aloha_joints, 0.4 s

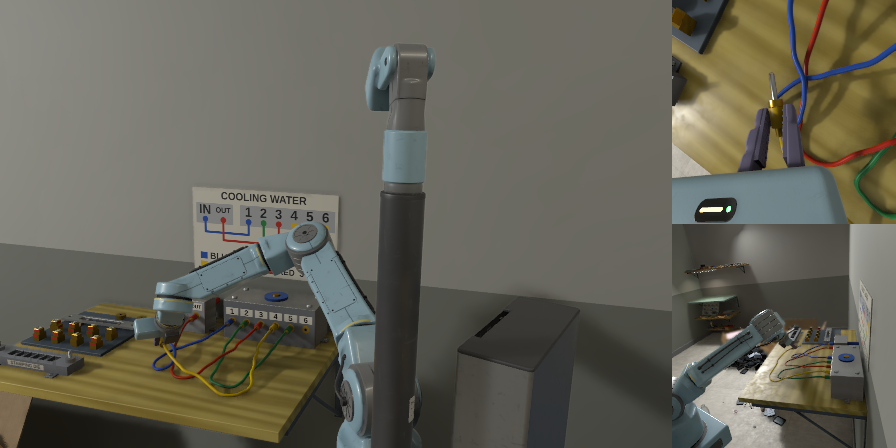R joints -140 -63 -114 96 -128 71 -105, 717 -75 76, 58 -30 -76, -47 -88 -2, 15. Torso joints 538. Base. Camera -357 754 636, 55 -81 -20, -82 -57 2
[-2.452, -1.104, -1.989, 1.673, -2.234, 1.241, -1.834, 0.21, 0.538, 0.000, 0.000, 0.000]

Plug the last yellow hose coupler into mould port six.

[-2.263, -0.986, -1.955, 1.932, -2.255, 1.391, -1.617, 0.00, 0.539, 0.000, 0.000, 0.000]
